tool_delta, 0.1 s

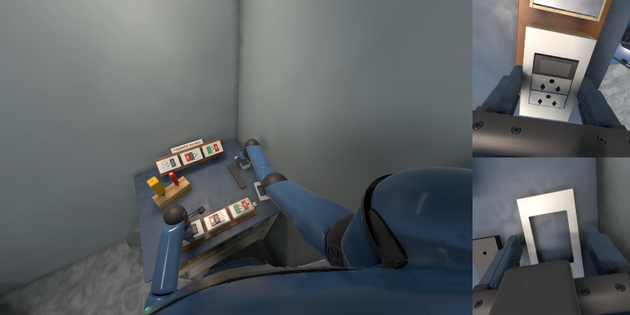R 48 828 648, -17 94 30, 87 0 49, 86. L -217 788 194, 0 100 0, 44 0 -90, 70. Base. Camera 850, 0 78 63, 100 0 0

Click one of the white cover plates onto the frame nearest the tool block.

R499500504500500500500 L500500497500500500491 B500500500
